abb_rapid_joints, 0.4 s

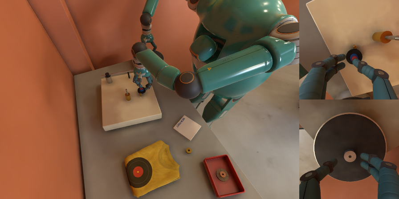R joints 42 108 -70 127 81 -50 69, 260 -443 819, -1 -1 -100, 85 -52 0, 56, tips 0 -37 146, 12 35 147, -12 36 147. L joints 84 12 -71 78 -107 89 49, 418 -101 842, 0 -1 -100, 85 -52 0, 17, tips 0 17 145, 12 -16 146, -12 -17 146. Torso joints 474. Base. Camera 573 471 1447, -19 -60 -78, -93 37 -5
T_ROB_R: MoveAbsJ [42.2,107.7,-69.7,127.1,80.9,-49.7,68.6], vmax, fine, tool0;
T_ROB_R: g_MoveTo 55.8;
T_ROB_R: Set_thumb [0.0,-37.2,145.8];
T_ROB_R: Set_index [11.5,35.4,146.8];
T_ROB_R: Set_middle [-11.5,35.9,146.6];
T_ROB_L: MoveAbsJ [84.4,12.2,-70.7,77.8,-107.4,88.8,49.2], vmax, fine, tool0;
T_ROB_L: g_MoveTo 16.5;
T_ROB_L: Set_thumb [0.0,17.1,144.6];
T_ROB_L: Set_index [11.5,-16.5,146.2];
T_ROB_L: Set_middle [-11.5,-16.6,146.3];
Set_torso [473.8];
Set_base [0.0,0.0,0.0];

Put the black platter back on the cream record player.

T_ROB_R: MoveAbsJ [39.9,102.9,-71.0,123.9,75.6,-47.9,71.0], vmax, fine, tool0;
T_ROB_R: g_MoveTo 55.9;
T_ROB_R: Set_index [11.5,35.8,146.9];
T_ROB_R: Set_middle [-11.5,36.3,146.6];
T_ROB_L: MoveAbsJ [83.6,11.7,-71.6,76.7,-108.1,87.7,48.7], vmax, fine, tool0;
T_ROB_L: g_MoveTo 17.6;
T_ROB_L: Set_thumb [0.0,18.1,145.2];
T_ROB_L: Set_index [11.5,-16.6,146.2];
T_ROB_L: Set_middle [-11.5,-16.0,146.2];
Set_base [-0.1,-0.1,0.0];
